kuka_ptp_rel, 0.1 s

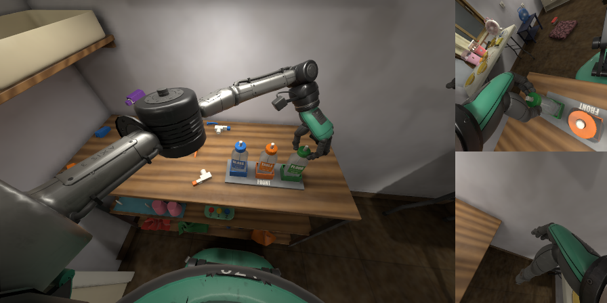R joints 68 88 -40 97 80 -77 18, 490 -498 351, 0 0 -100, 99 -17 0, 96, tips 15 -12 123, 21 106 124, 4 106 125, -13 107 122, -28 104 102. L joints 87 -14 -83 40 113 -82 -80, 450 -196 171, 0 0 -100, 66 75 0, 33, tips 19 -23 125, 24 -70 125, 5 -70 126, -10 -43 56, -22 -42 51. Torso joints 259. Base. Camera 127 8 545, 62 8 -78, 11 -99 -1

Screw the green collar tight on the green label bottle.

L: GRIP(39.2)
L: SET_ring({ring_x 0.0, ring_y 1.1, ring_z 1.5})
